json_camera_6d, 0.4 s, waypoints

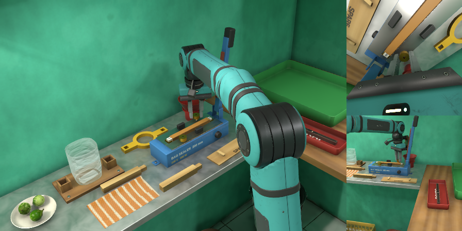R 84 -5 1359, 7 84 53, -99 10 -2, 26. Camera 1656, -7 -84 -53
{"arm": {"position": [0.084, -0.005, 1.359], "rotation": [0.072, 0.528, -0.846, -0.995, 0.098, -0.023], "gripper": 0.026}}

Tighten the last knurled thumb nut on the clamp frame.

{"arm": {"position": [0.083, -0.005, 1.360], "rotation": [0.476, 0.441, -0.761, -0.876, 0.309, -0.369], "gripper": 0.041}}
